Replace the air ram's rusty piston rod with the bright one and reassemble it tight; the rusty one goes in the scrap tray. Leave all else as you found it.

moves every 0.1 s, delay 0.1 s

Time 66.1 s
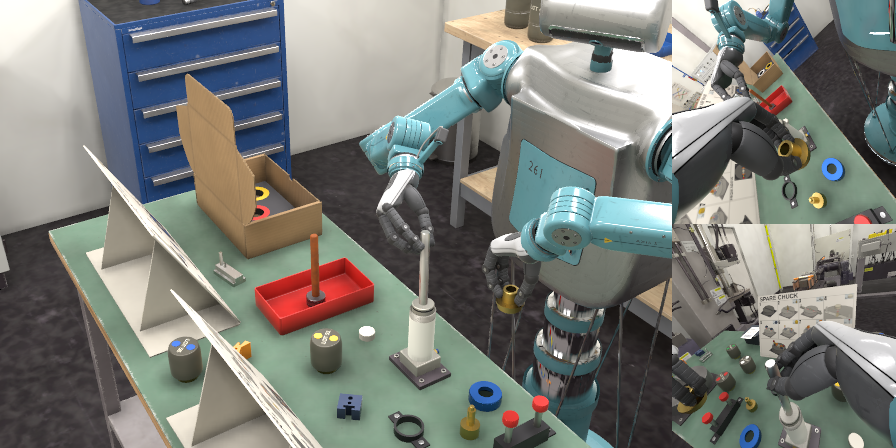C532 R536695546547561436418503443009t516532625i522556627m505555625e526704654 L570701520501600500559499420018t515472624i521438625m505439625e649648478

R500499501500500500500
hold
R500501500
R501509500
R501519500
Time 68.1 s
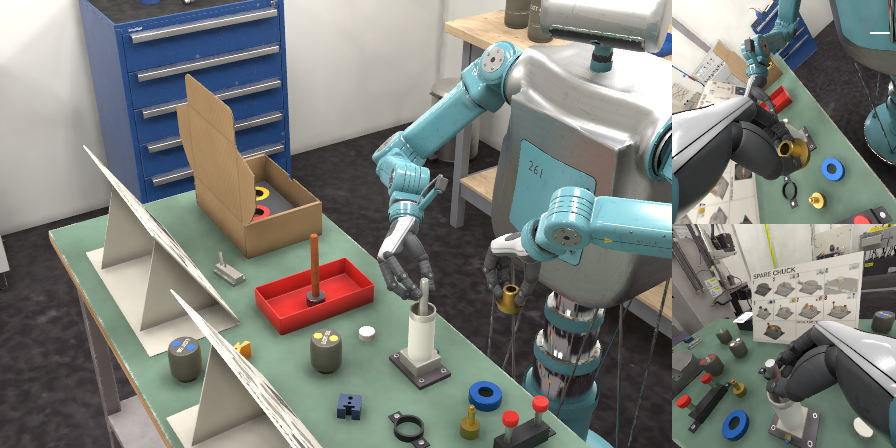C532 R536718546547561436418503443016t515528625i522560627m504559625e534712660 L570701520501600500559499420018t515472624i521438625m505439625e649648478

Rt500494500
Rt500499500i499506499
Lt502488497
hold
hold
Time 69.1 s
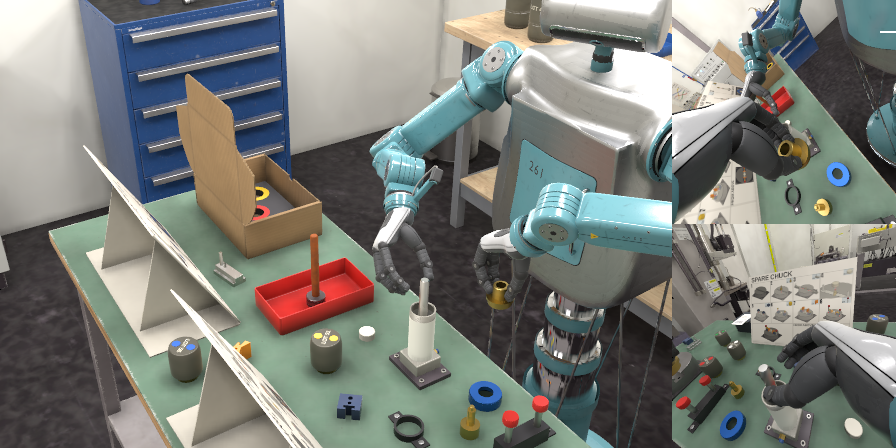C532 R531713551547561436418503443046t515516624i521577625m504578625e531709665 L563701526501600500559499420018t516472624i521438625m505439625e640647478

R463485528501500502500 L459499531
R458488527501500503500 L457499532e449492516
R457491526 L460499530500500501500e454493518
R460492524501500502500 L465500526e463495517
R470494518501500502500 L475502518
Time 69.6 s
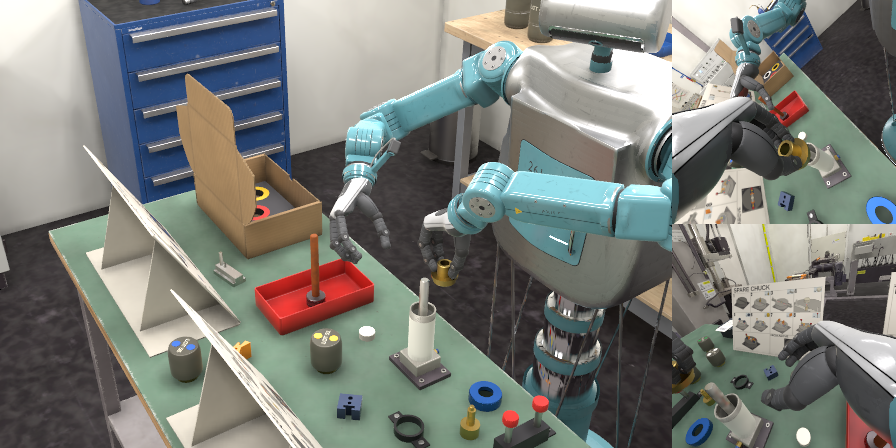C532 R510707566544564437418501443050t515514624i521579625m504579625e526697678 L542701542501600499559499419018t516472624i521438625m505439625e615643487

R480496512501500502500 L485503511
R491499506 L494503505
R497499502 L498500501
hold
hold
hold
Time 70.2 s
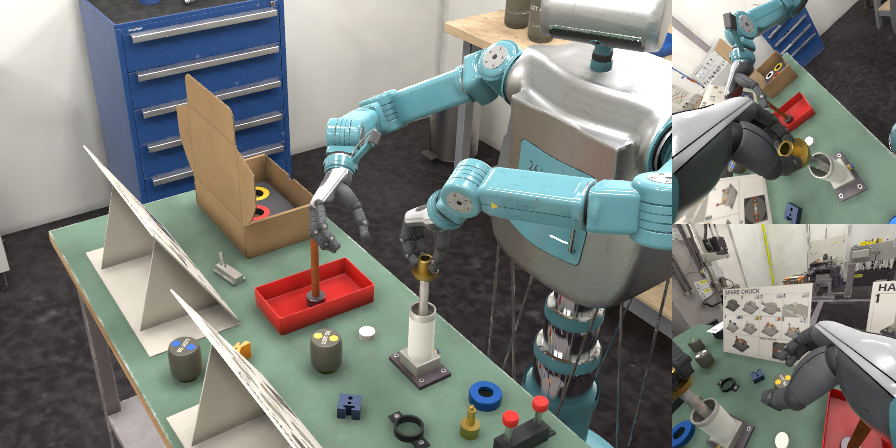C532 R505706569543565438418500443050t515514624i521579625m504579625e525695681 L538702545500600500559499419018t516472624i521438625m505439625e611644489

hold
hold
R501500499
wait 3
L500504500
L500509499
L501512500
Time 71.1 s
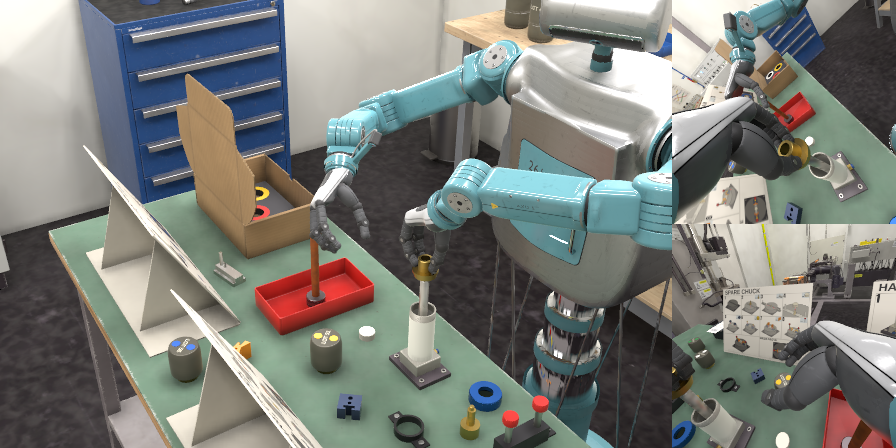C532 R505706569543565438418500443050t515514624i521579625m504579625e525695680 L538704545500600500559499419018t516472624i521438625m505439625e611645489

L501513500
L500519500
L499526500
L500528500e497511500
L500525500e496510501
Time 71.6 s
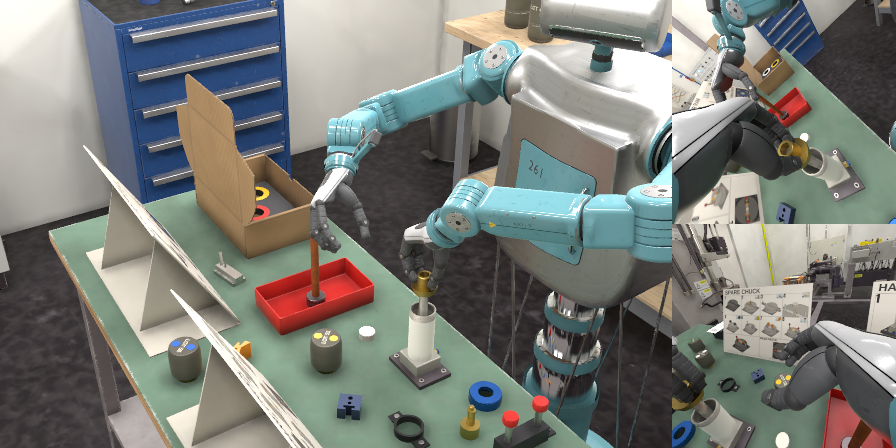C532 R505706569543565438418500443050t515514624i521579625m504579625e525695680 L538714545501600500559499419018t516472624i521438625m505439625e610650489

L500519500e497507501
L500513500
L500510500
L500509500
hold
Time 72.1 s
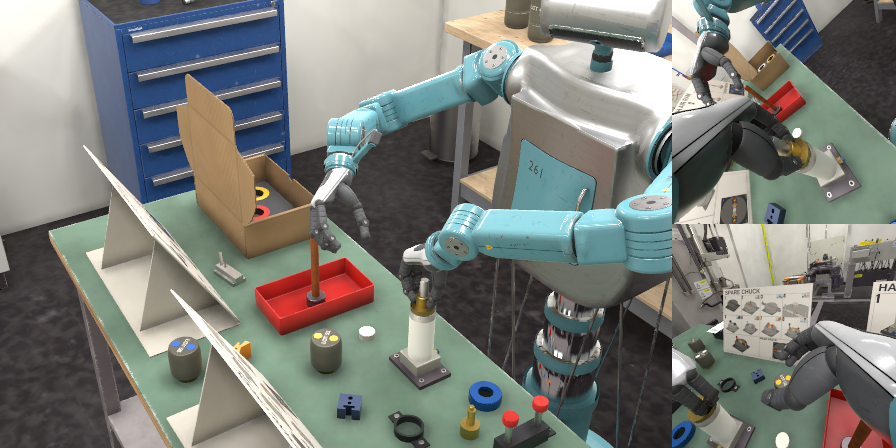C532 R505706569543565438418500443050t515514624i521579625m504579625e525695680 L538723545500600500559499419018t516472624i521438625m505439625e608654489

hold
L500501500t501491498i499508497m500501499
Lt500497499i500503499m500501500
Lt500501500i500499500m500499500
Lt500501500i500499500m500499500
Lt500501500i500498500m500498500
Lt500502500i500497500m500497500
Lt500505500i500492500m500492500
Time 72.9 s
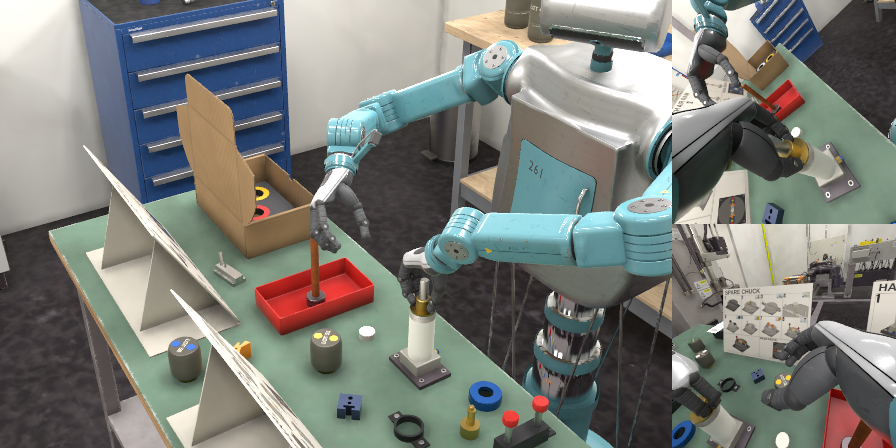C532 R505706569543565438418500443050t515514624i521579625m504579625e525695680 L538724545500600500559499419023t516475624i522437625m505437625e608654489

Lt500507500i500489500m500491500
Lt500503500i499488500
Li499494500m500496500
L500498500t500501500i500498500m499496500
L500489500t500506500i500495500m500492500
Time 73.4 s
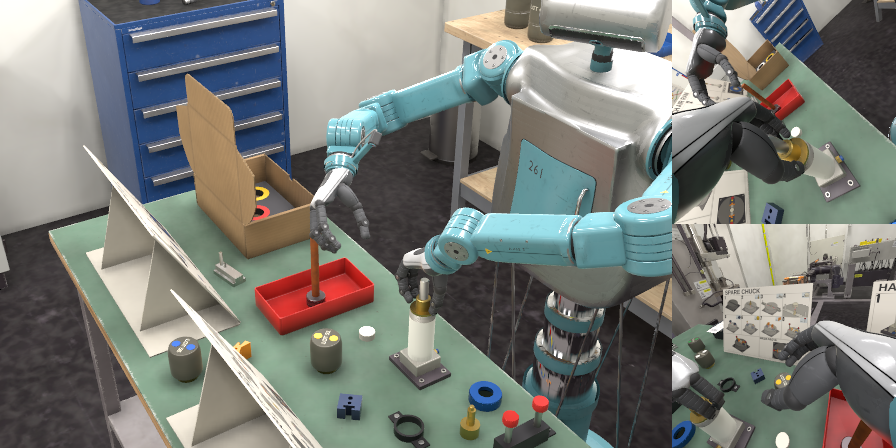C532 R505706569543565438418500443050t515514624i521579625m504579625e525695680 L538724545500600500559499419039t516480624i521425625m504428625e608654489

L500478500t500512500i500490500m500487500
L500465500t500516500i500486500m500484500
L503457498e508479498
L515462488500502500500i500494500e519483492
R500500500 L528473478501503500500e534491485
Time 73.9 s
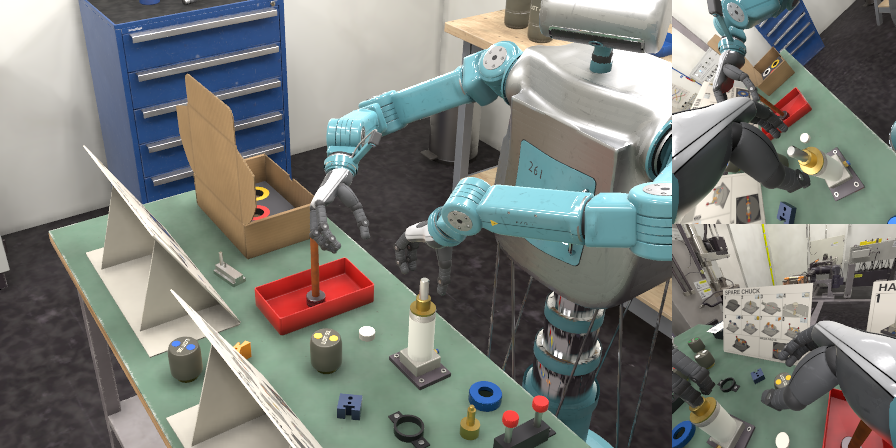C532 R505706569543565438418500443050t515514624i521579625m504579625e525695680 L540706543500600499558499419071t515496624i521410625m504410625e614646487

L538486470501504500500e541500482
L542499467500505500500e544507483
L540512468500505500500e544512485
L536525472500505499500
L527539479500505499500
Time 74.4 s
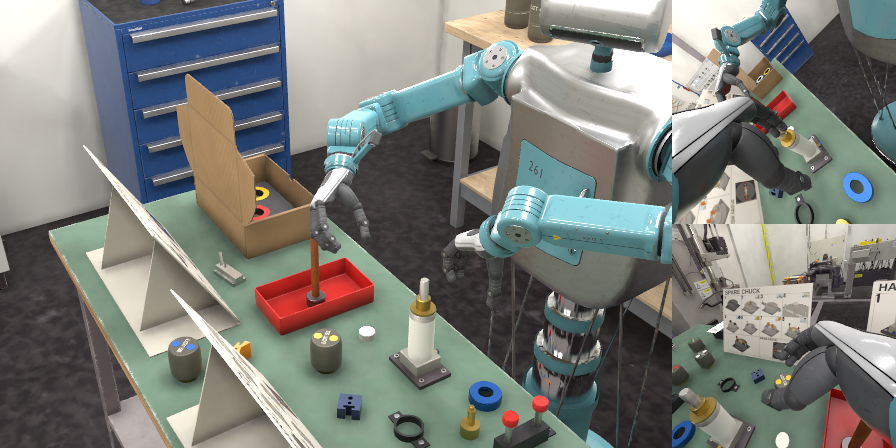C532 R505706569543565438418500443050t515514624i521579625m504579625e525695680 L560708527499600500552500414073t515497624i521410625m504409625e636650479

L516549487500505499500
L507554495500505499500e498521499
L502555499499505500500e490520501
L500553500499505500500e488521502
L500549499500504500500e488523503
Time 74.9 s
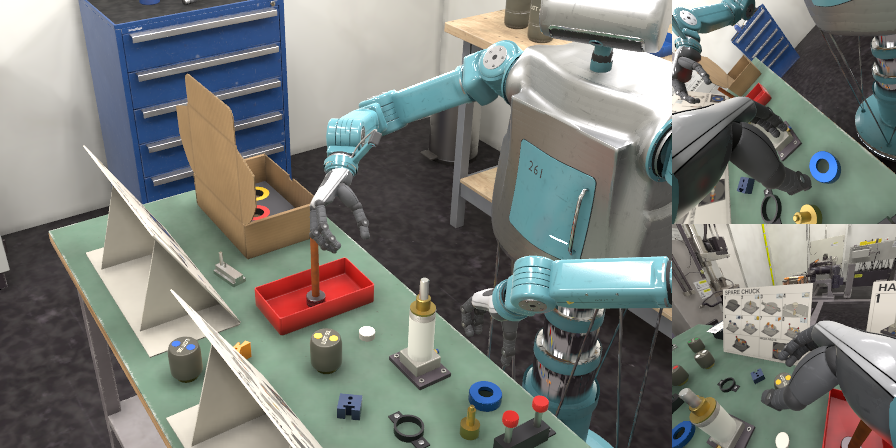C532 R505706569543565438418500443050t515514624i521579625m504579625e525695680 L565736523500600500543500410073t515497624i521410625m504409625e635663478

L500538500
L500526500
L500512500
hold
L500500500
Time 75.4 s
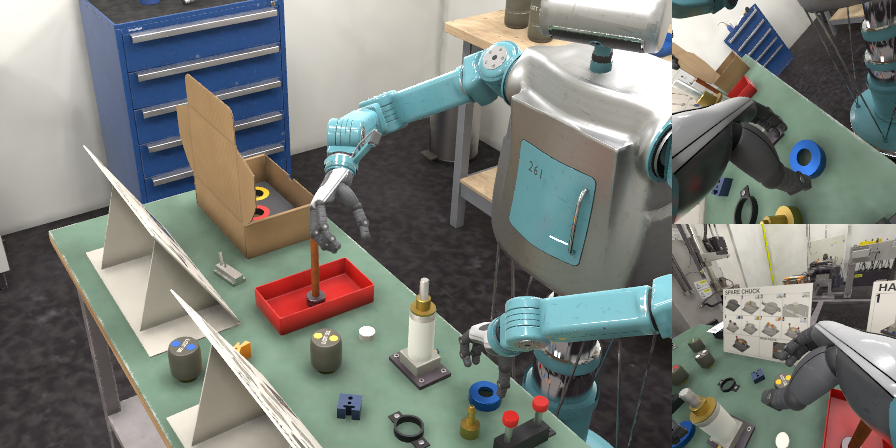C532 R505706569543565438418500443050t515514624i521579625m504579625e525695680 L565748523500600500542500409073t515497624i521410625m504409625e633669479

hold
L500501500
L500508500
L500517500
L500521500
L500520500t500497500i500503500m500503500
L500516500t500491500i500509500m500509500
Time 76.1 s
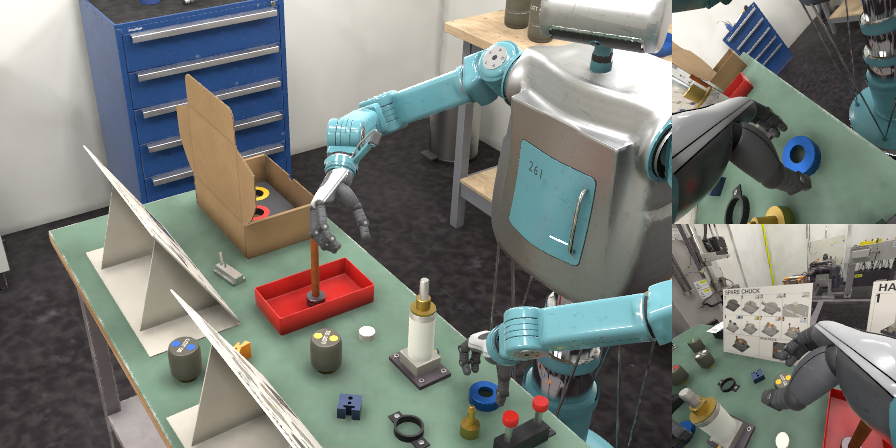C532 R505706569543565438418500443050t515514624i521579625m504579625e525695680 L565755523500600500542500409073t515497624i521410625m504409625e631673480

L500512500t500496500i500502500m500504500
L500506500t500490500i500506500m500503500
L500502500t500499500i500502500m500502500
Lt500496500i500505500m500505500
Lt500502500i500505500
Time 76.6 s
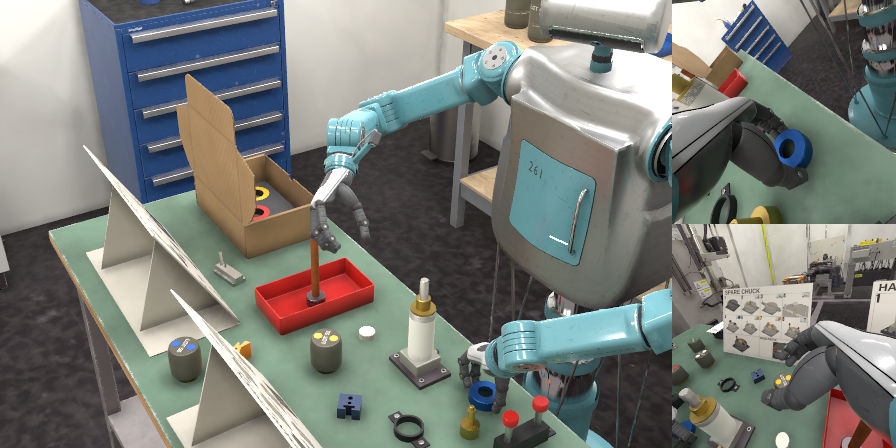C532 R505706569543565438418500443050t515514624i521579625m504579625e525695680 L565759523500600500542500409057t516489624i521417625m504416625e631675481

Lt500498500i500502500m500501500
Lt501484498i500510499m500503499
Lt502469494i500517497m500507498
Lt502468493i499520497m500509499
L500499500t502474495i499520497m500509499
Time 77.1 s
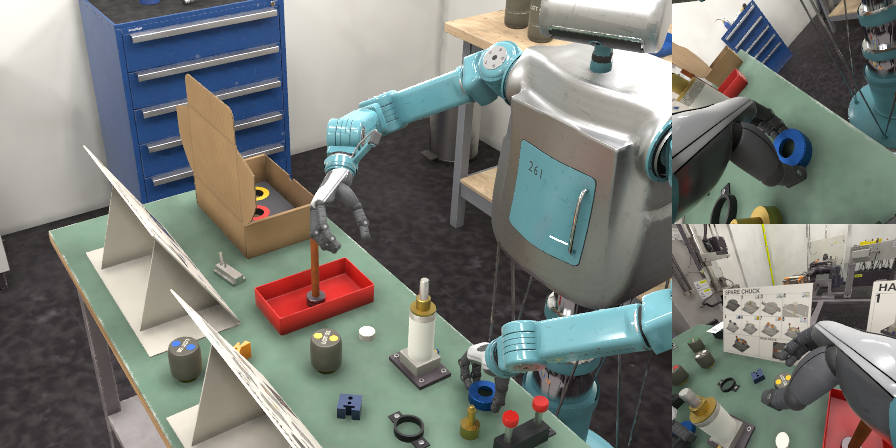C532 R505706569543565438418500443050t515514624i521579625m504579625e525695680 L565759523500600500542500409050t515485624i521419625m504420624e631675481

L500491500t502479496i499516497m500507499e499492499
L500480500t502483497i500513498m500505499
L500467500t501487499i500510499m500503500
L500458500t501490499i500508500m500502500
L499451500t501491499i499507500
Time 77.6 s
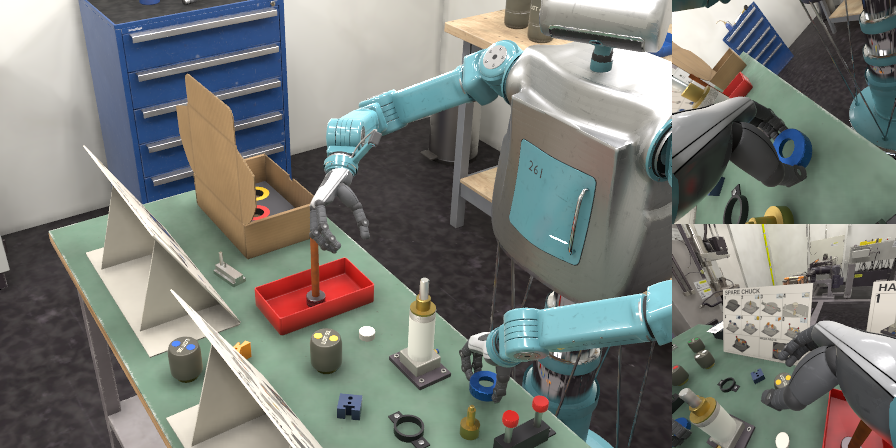C532 R505706569543565438418500443050t515514624i521579625m504579625e525695680 L565749523500600500542500409051t515486624i521420625m504421625e633668479

L500448500t501492499i499506499e507474497
L500447500i499507499e509474497
L500447500t501491499i500508499e506477499
L498448502t501489499e504480500
L493449505t501488499i500509499e497479502
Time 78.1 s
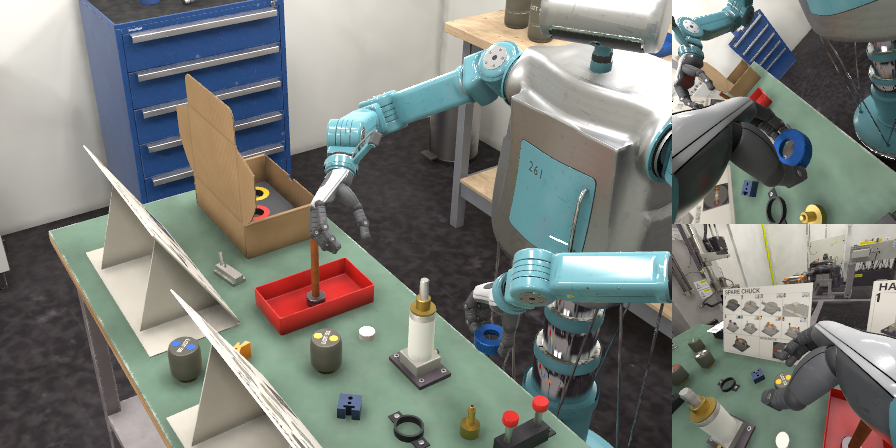C532 R505706569543565438418500443050t515514624i521579625m504579625e525695680 L565721523500600500542500409052t516487624i521420625m504421625e638655478

L482458514e482480505
L471469522
L463483528t500489499
L459493531
L460499531e455496519
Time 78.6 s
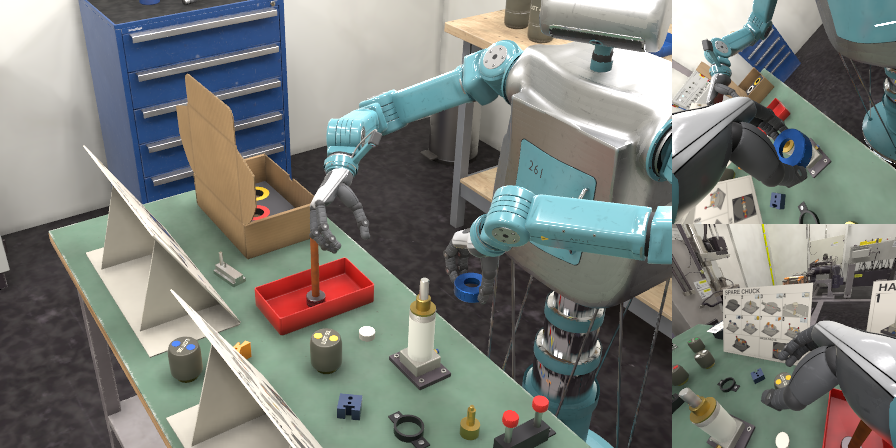C532 R505706569543565438418500443050t515514624i521579625m504579625e525695680 L551704533500600500542500409051t515486624i521420625m504421625e621648483

L464501528e460497520
L475505519e472502515
L486508511e486503508
L495506504500500501500
hold
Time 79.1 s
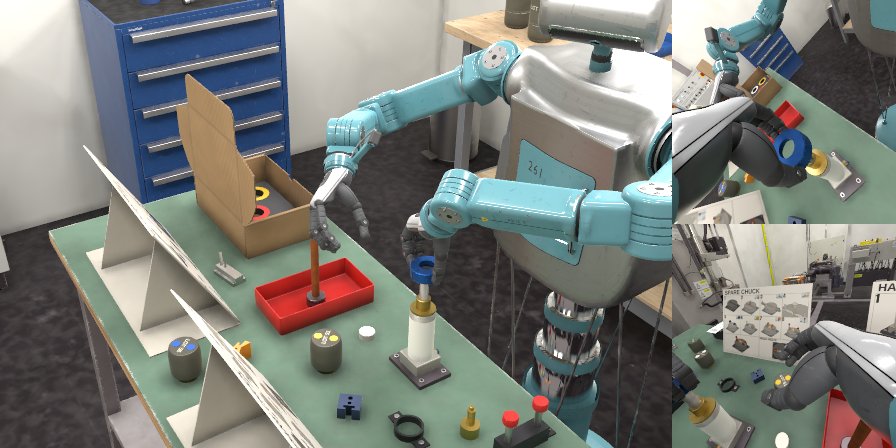C532 R505706569543565438418500443050t515514624i521579625m504579625e525695680 L538706544500600500542500409051t515487624i521420625m504421625e608648490

hold
hold
L500510500
L501521499
L501529499
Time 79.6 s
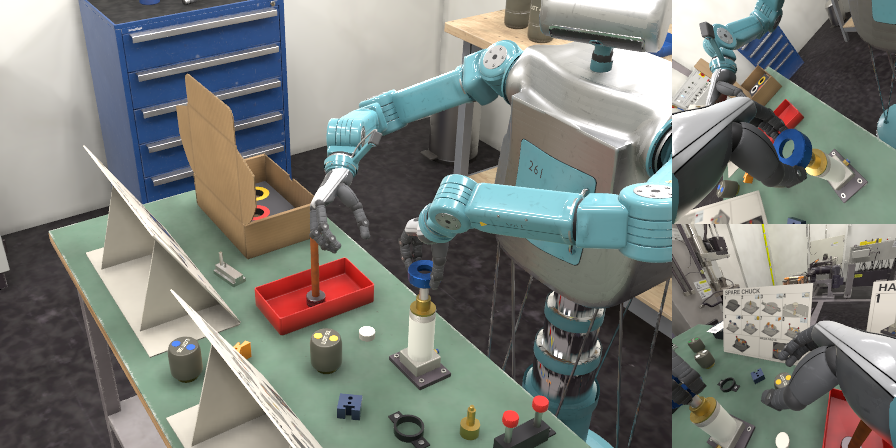C532 R505706569543565438418500443050t515514624i521579625m504579625e525695680 L538711544500600500542500409051t515487624i521420625m504421625e608651490

L500529500
L500524500
L500517500t502490499i499508499
L500513500e498504501
L500511500e498502501
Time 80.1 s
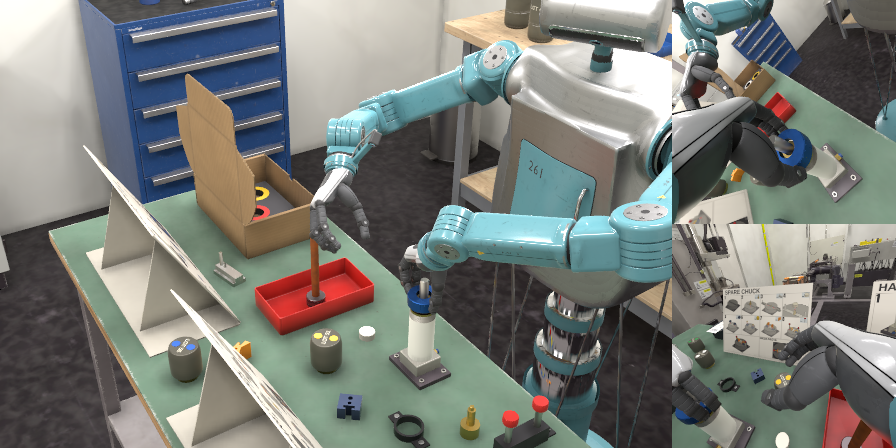C532 R505706569543565438418500443050t515514624i521579625m504579625e525695680 L538722544500600500542500409051t516487624i521420625m504421625e607657490

L500510500
L500509500
L500505500t500489499m501503499
hold
hold
L500502499500520500500
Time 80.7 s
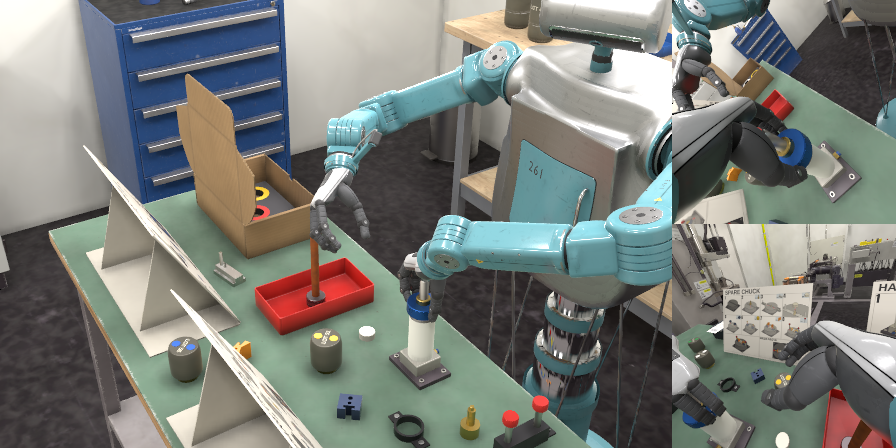C532 R505706569543565438418500443050t515514624i521579625m504579625e525695680 L538725544500600500542500409051t516487624i520420625m504421625e606658490

L500502500500539500500
L500502500500547499500t500488499i500510500e470514526
L500502500500548500500
L500502500500548500500i500510499
L501502501500545500500t500491499i500508499e469502537
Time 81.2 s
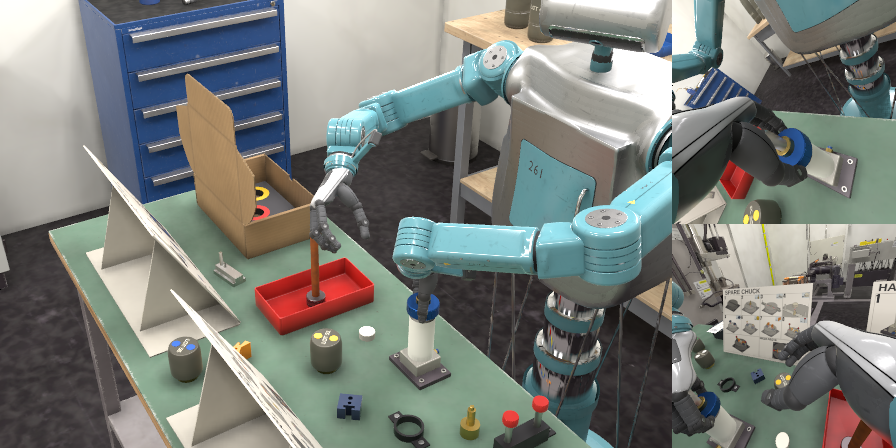C532 R505706569543565438418500443050t515514624i521579625m504579625e525695680 L537725544499600500473500404051t516486624i521419626m504421625e592665504

L502502502499529499500t500497500i500502500m500501500
L503502505499510499500t500501500i500499500m500499500
L500502513500495500500i500498500m500498500
L495501521500487500500t500499500i500497500m500497500
L494500525500484500500t499497500i500496500m500496500
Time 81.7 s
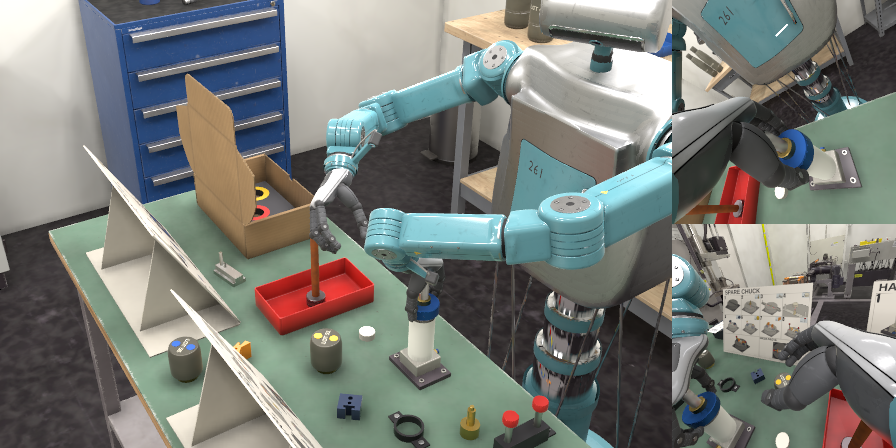C532 R505706568543565438418500443050t515514624i521579625m504579625e525695680 L537726547499600500448500415060t517494624i521418625m504420625e587665510

L497500526501484499500t500497500i500494500m500494500
L501500524501484499500t502496501i500493500m500493501
L504500522501483500500i500496500
L507500518501482500500t509495501i500498500m500497500e509495487
L510500513501482499500t512494501
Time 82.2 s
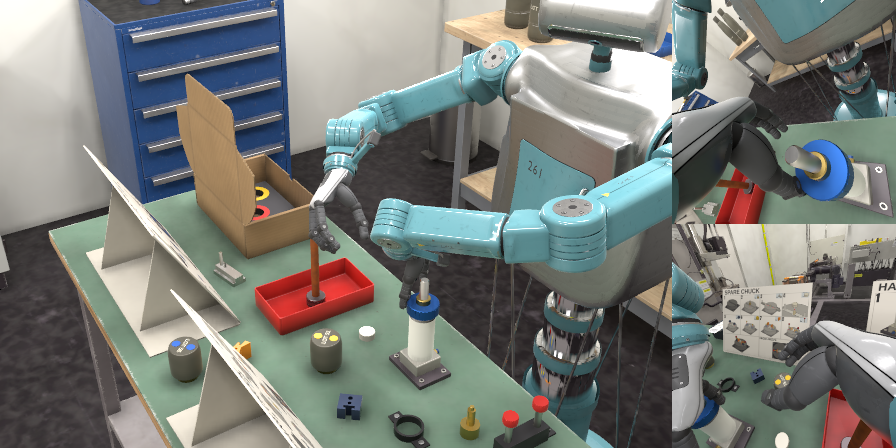C532 R505706569543565438418500443050t515514624i521579625m504579625e525695680 L535726559499600500475500403071t507498624i521411625m504412626e589665507

L512501505500482499500t513497501m500499500
L512502499500482500500t513501501
L511502492501482500500t512506500
L508502486501482500500t508509500
L502502482500482500500t504512500
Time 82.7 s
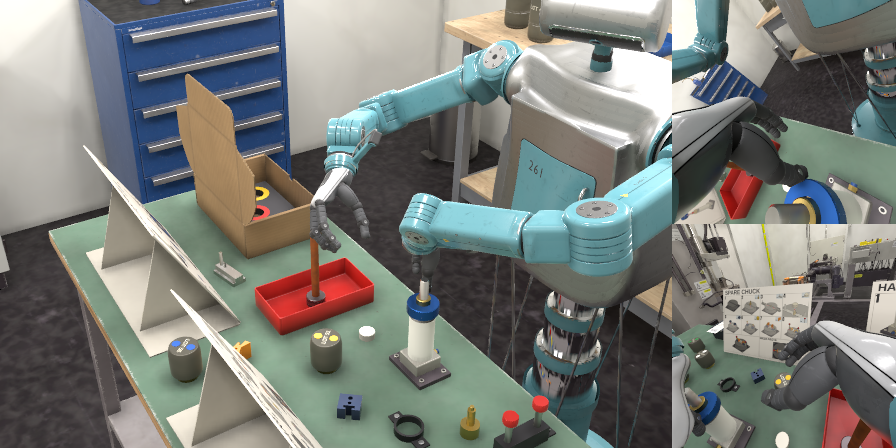C532 R505706569543565438418500443050t515514624i521579625m504579625e525695680 L541726561500600500505500400060t522486625i521411626m504411625e597662498

L498501480500482500500t498514500e516492486
L495501479501483500500t496514499e513492489
L492500480501483500500t494511499
L487500481500484501500t492508499
L484500484500484501500t491503499
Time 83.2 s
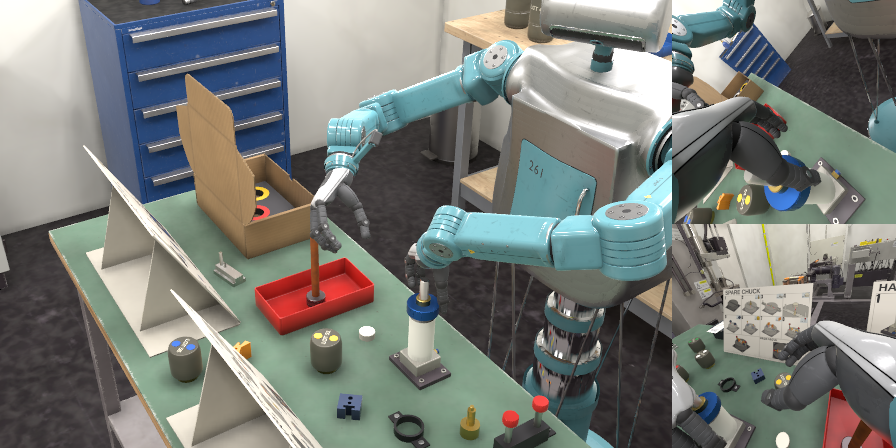C532 R505706569543565438418500443050t515514624i521579625m504579625e525695680 L539726552500600500537500407076t526501624i521411626m504411625e603658492

L480500488500484500500t490499500
L478499493500483500500t488495500
L478499500500483500500t488493500
L480499505500484500500t491490500e488485511
L482499508500484501500t497490500
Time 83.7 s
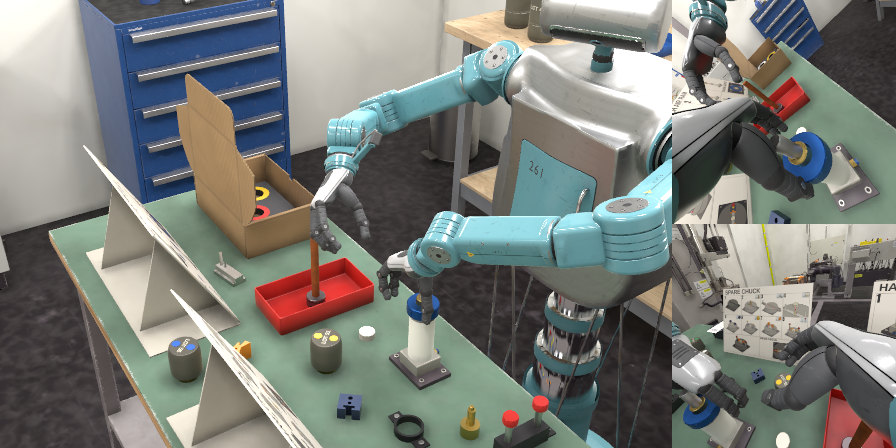C532 R505706568543565438418500443050t515514624i521579625m504579625e525695680 L529726547500600500563500423077t509503623i521411626m504411625e600654495

L485499510500483501500t503491501
L489500512500483500500t506493501
L493501513500483500500t509494501
L499501513500483500500t511497501e489476518
L506501511500482499500t512500501e495483511
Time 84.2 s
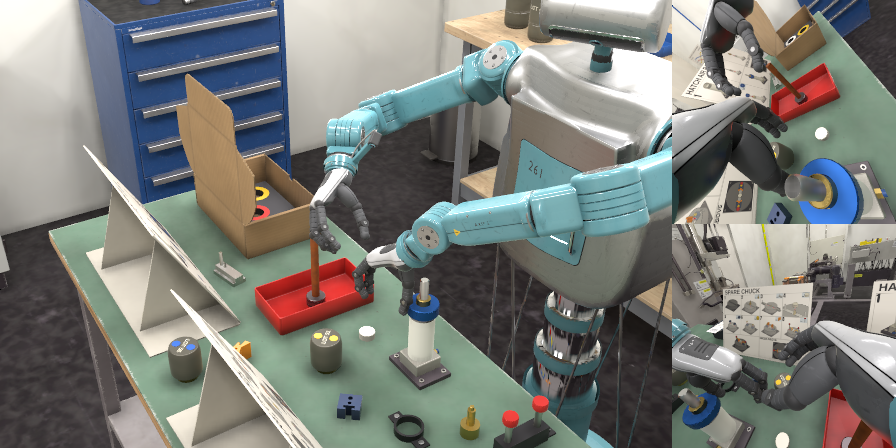C532 R505706569543565438418500443050t515514624i521579625m504579625e525695680 L522726552499600499583500445064t506490623i521411625m504411625e594643503

L512502506500482499500t512505501e501494501
L515503500500482500500t511510501e506501493
L516503494500482500500t507514501e509506488
L516503489500483500500t501515500e509508488
L515503486500483501500t496515500e510509487
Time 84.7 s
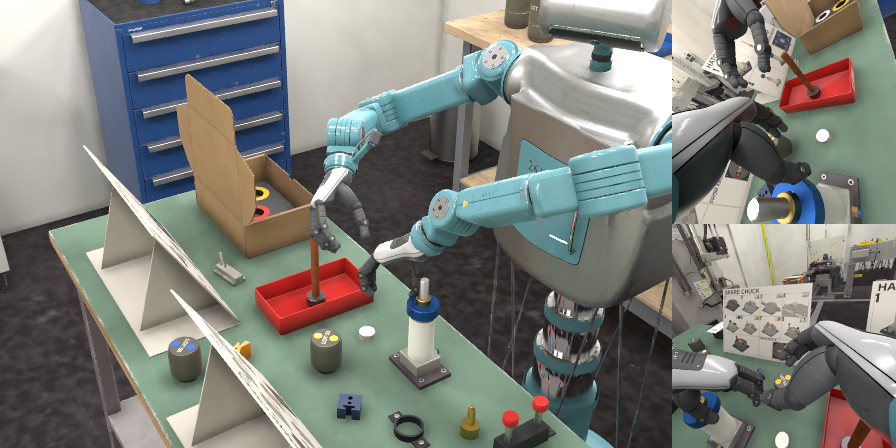C532 R505706569543565438418500443050t515514624i521579625m504579625e525695680 L527726554501600500596499473064t525489625i521411626m504411625e596642501

L513502483500483501500t494512499e511507487
L511501480500483500500t493508499
L508500477499484500500t491503499
L502500476499484500500t490499500
L496500477500483500500t489495500
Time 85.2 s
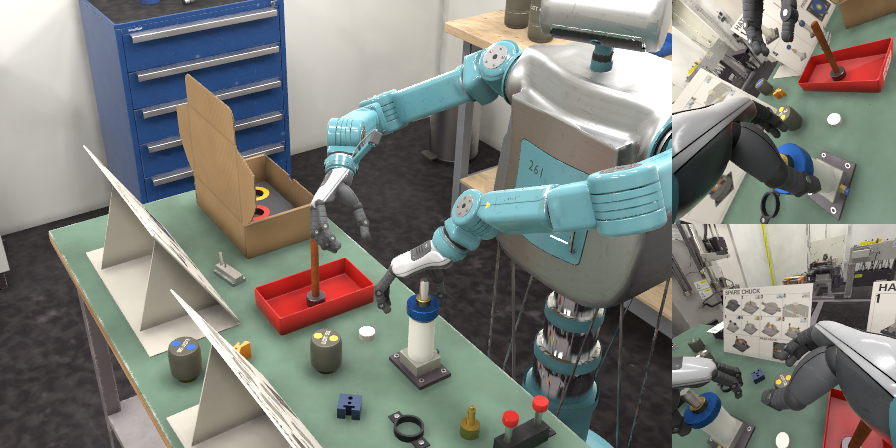C532 R505706569543565438418500443050t515514624i521579625m504579625e525695680 L533726544500600500600500504080t522505623i521411625m504411625e601645496

L491500479500483500500t488492500
L487500482500483500500t491489500e494500505
L484500486499483500500t498488500
L484499491499483500500t504490501
L486500496500483500500t508493501
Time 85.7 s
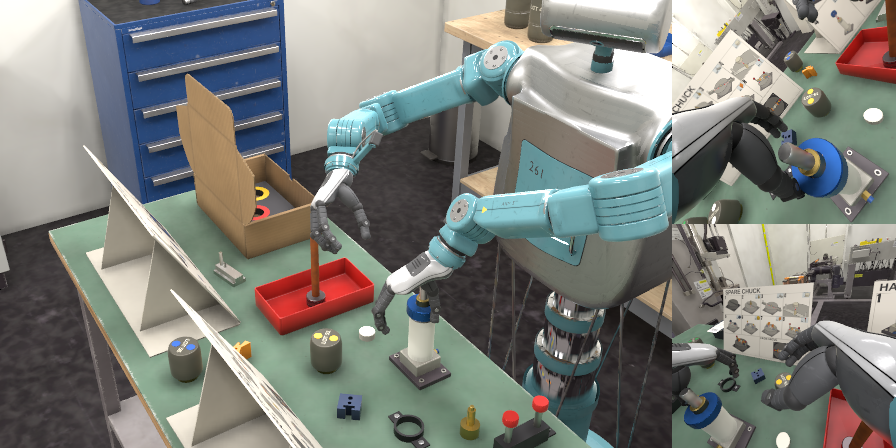C532 R505706569543565438418500443050t515514624i521579625m504579625e525695680 L528727534501600500594500534072t504497623i521411626m504411625e599646498

L487500499500483501500t510495502
L489500505500483500500t512498502
L493501511500482500500t513501501
L500501514500482500500t512505501e483502519
L507502515499483500500t507500500i500502500m500503500e486501517
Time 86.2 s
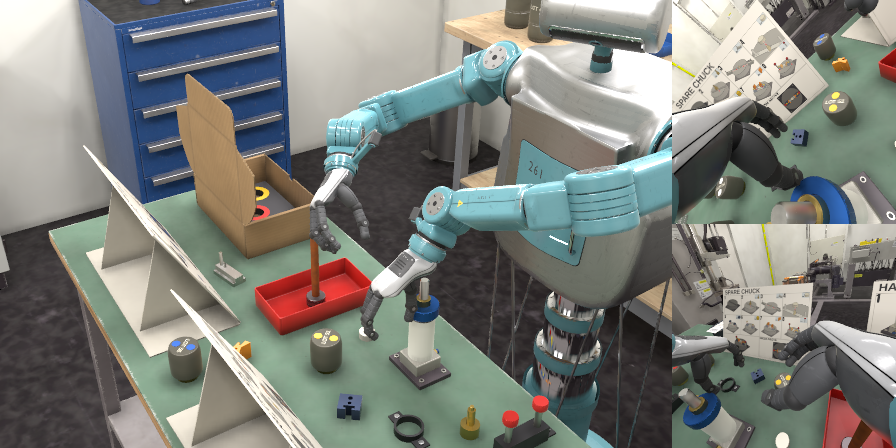C532 R505706569543565438418500443050t515514624i521579625m504579625e525695680 L522726535500600501579500561059t514485624i521411625m504411625e591648505

L513502514499483500500t499500500i500508500m500508500e489501514
L517502512499483500500t495501500i500501500m500501500e491501512
L520502510500483499500t495494499i500506500m500503499e493502509
L524502510500484499500t495486497i500513499m500507499e495501507
L529501510499484499500t494483495i500517498m500510498
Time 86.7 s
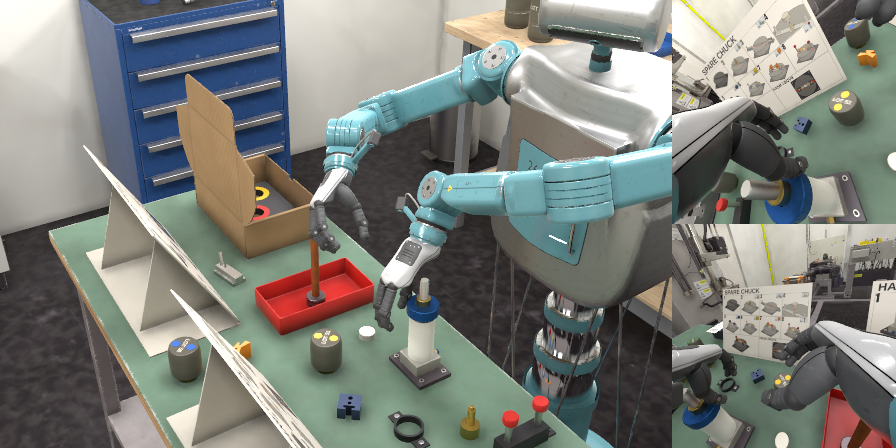C532 R505706569543565438418500443050t515514624i521579625m504579625e525695680 L528726541499600501556500583042t524473623i521417626m504415625e587648511

L531501509499485499500t490517502i500502500m500505500
L524501505499490498500t484529505
L516502499t480534505
Lt480519499
Lt487508498
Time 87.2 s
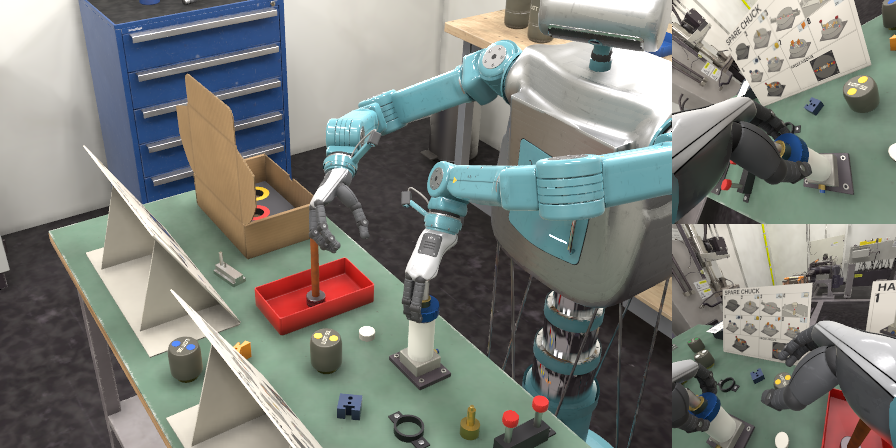C532 R505706569543565438418500443050t515514624i521579625m504579625e525695680 L538726544500600500540500592056t515492625i521421626m504421625e586649513

Lt499493500i500502500m500499500
Lt506476500i500509499m500503500
Lt508463495i500518497m500508498
Lt507460490i499524494m500511497
L499500500500505500500t505467493i499521496m500509498
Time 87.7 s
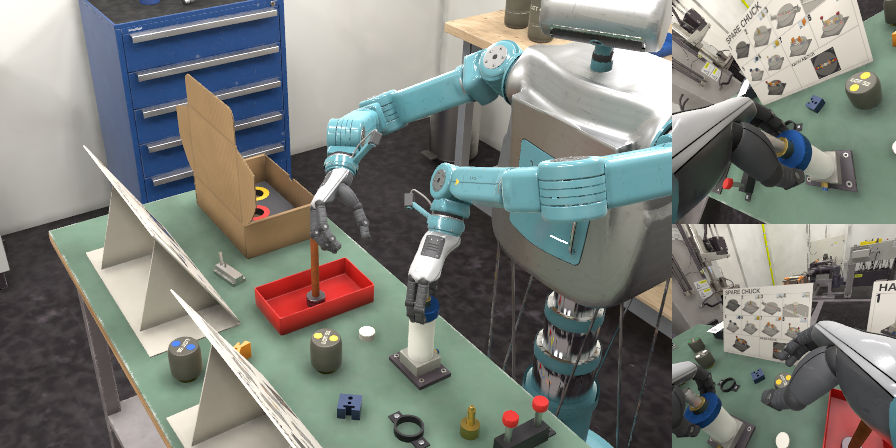C532 R505706569543565438418500443050t515514624i521579625m504579625e525695680 L538726544501600500541500591050t512486624i522421626m504422625e586649513

L499500500500524500500t504475495i499516497m500506499
L499500500501542501500t504481497i500512498m500504499e520488476
L499500500501551501500t503486498i500509499m500502500
L499500500500553500500t503489499i500506499m501501500e531490468
L499500500500554500500t502492499i500505499m501500500
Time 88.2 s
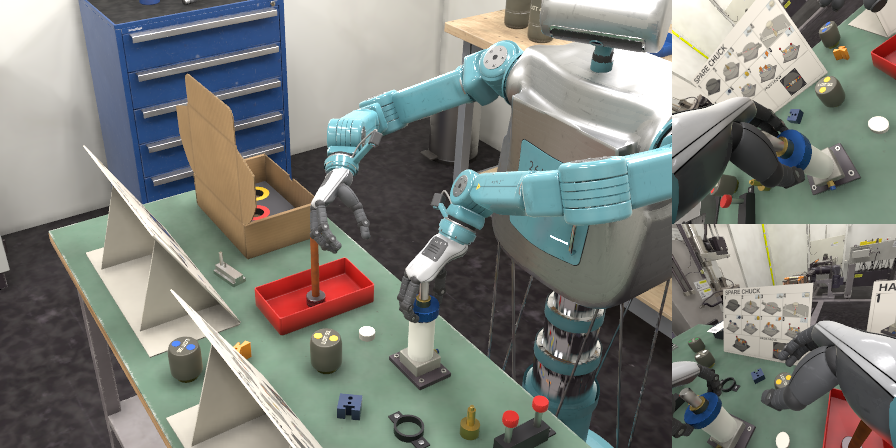C532 R505706569543565438418500443050t515514624i521579625m504579625e525695680 L538726544500600500586500551051t512487624i521421625m504422625e596644501

L500500500500553500500t501493500i500504500e529491477
L501501501501553500500e520483489
L501501501501549499500t500491500i500507500m500502500
L500500500501534500500t500489499i500509499m500503500
L499500501501518501500t500488499i500511499m500504500
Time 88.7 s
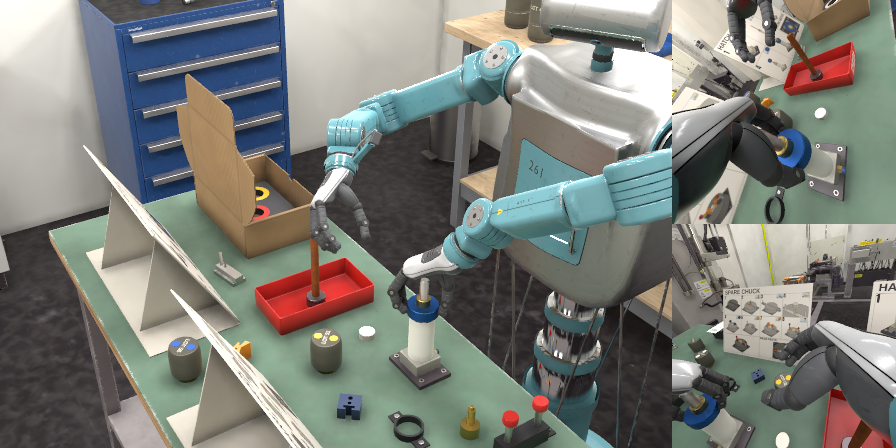C532 R505706569543565438418500443050t515514624i521579625m504579625e525695680 L538726544501600499593499462052t512487625i521420626m504420625e604634497

L500500500500511500500i500509499m500504499
L499500499500510500500m500503499e493487513
L499500500500510500500t501490499i499507499e501504497
L500500500500510500500t500490499m500502500
L500500500500511500500
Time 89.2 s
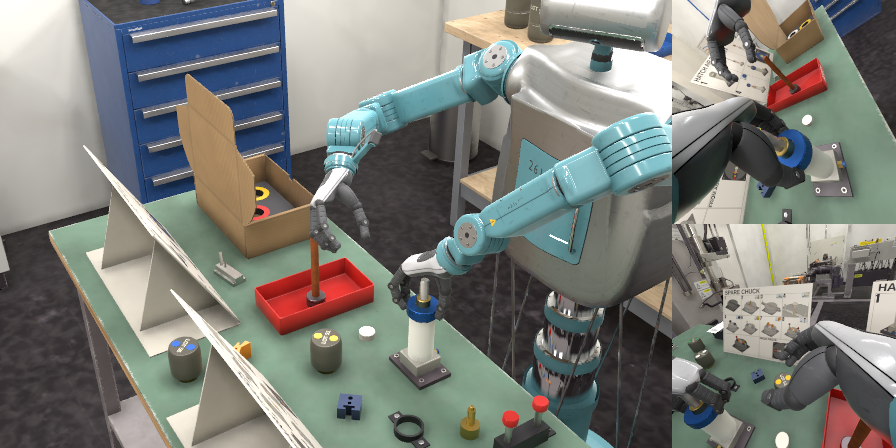C532 R505706569543565438418500443050t515514624i521579625m504579625e525695680 L538726545500600500583500444051t512488625i521421625m504422625e603633499

L500500500500511500500t499490499
L500500500500511500500
Re500500501 L500500500500512500500e507528487
L499500500500521500500e508544486
L499500500500533500500e502556492
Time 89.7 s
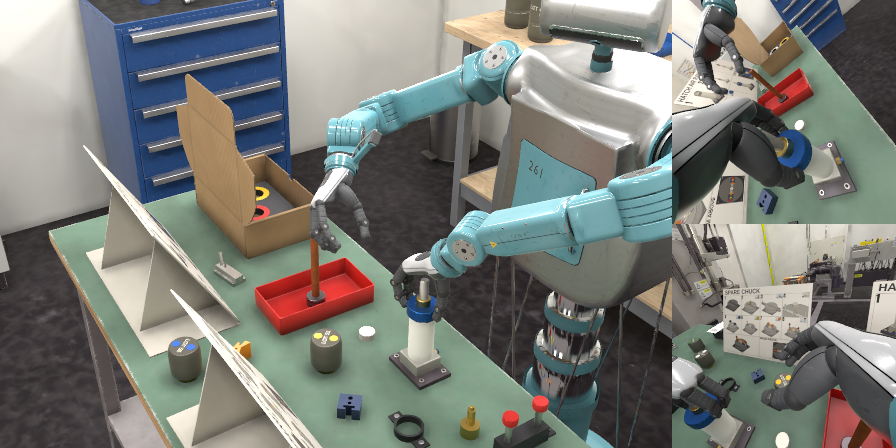C532 R505706569543565438418500443050t515514624i521579625m504579625e525695680 L538726545500600499568499427052t511487624i521421625m504421625e607651490

L500500499500541500500
L500500499500547500500
L499500500500551500500
L499500500500553500500
L499500500500553500500e462504540
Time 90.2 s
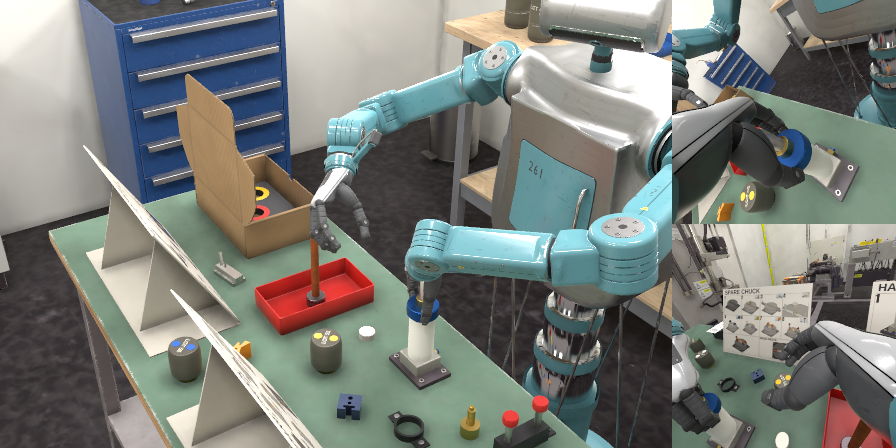C532 R505706569543565438418500443050t515514624i521579625m504579625e525695680 L538726544500600500493500400052t512487624i521420625m504421625e596667499

L499500500500553500500
L500500500499554500500t497490499i501509499m501503499
L501500499499554500500i501510499e471495547
L500500499499545500500t498494499i501506499m500502499
L500499499499525500500t500499500i499501500m500501500
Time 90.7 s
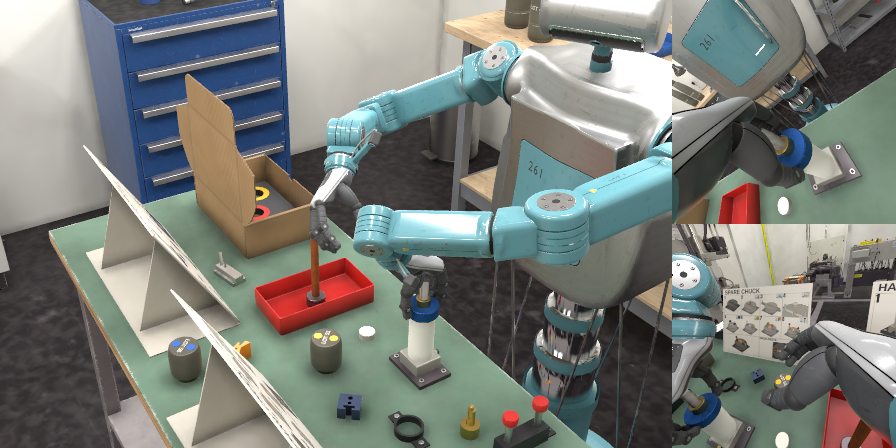C532 R505706569543565438418500443050t515514624i521579625m504579625e525695680 L538726545500600501414501449051t511486624i521420625m504421625e580666522

Lt501501500i499499500m500499500
Lt500501500i499498500m500498500
Lt500502500i500498500m500498500
Lt500503500i500498500m500497500
Lt501504500i500496500m500495500
